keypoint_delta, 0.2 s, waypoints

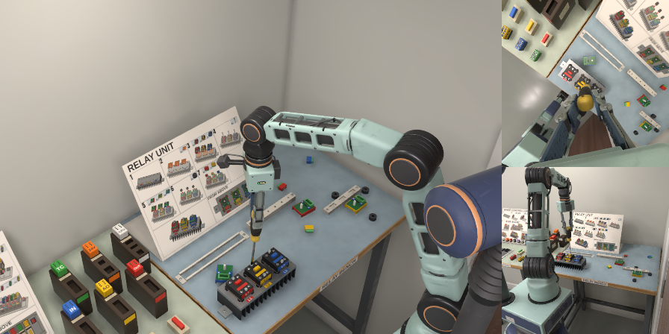R 54 1113 1103, 2 100 -1, -16 1 99, 31. Base. Camera 1382, 2 65 76, 100 -4 0

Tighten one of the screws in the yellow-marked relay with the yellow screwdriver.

R499503499477500509519500489
